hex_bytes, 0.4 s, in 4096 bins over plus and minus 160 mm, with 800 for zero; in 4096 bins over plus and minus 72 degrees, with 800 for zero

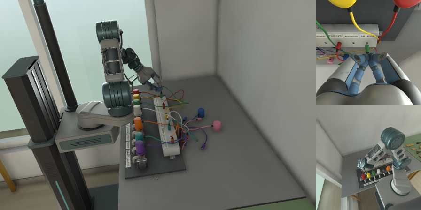R -63 667 1291, 56 83 6, 50 -40 77, 0, tips 0 -8 160, 11 0 160, 0 11 159, -12 0 159. Base. Camera 782, -5 52 85, 100 10 0

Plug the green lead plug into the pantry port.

7EE81887780E809800FFF800800800800800800800800800800800800800800800
